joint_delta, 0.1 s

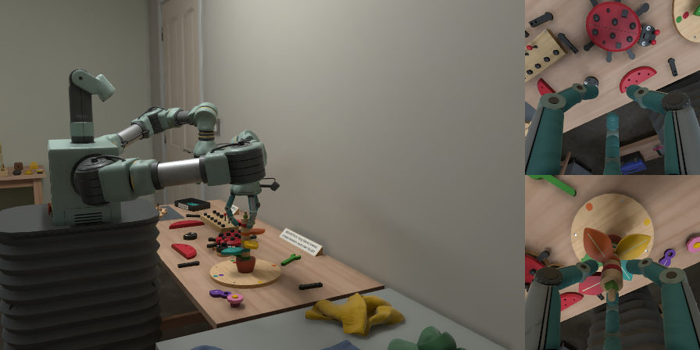R joints 100 34 -91 107 -117 112 5, 470 -140 170, -1 1 -100, -86 -51 0, 44, tips 0 -30 146, 26 15 147, -26 15 146. L joints 113 40 -95 107 -109 116 -60, 454 184 246, -1 0 -100, 2 -100 0, 43, tips 0 29 146, 25 -15 146, -25 -14 146. Torso joints 314. Base. Camera -66 -1413 549, 42 89 -17, 91 -42 1

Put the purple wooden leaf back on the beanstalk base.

R512498503497507509495501t500500500i500500500m500500500 Lt500499500i500500500m500500500
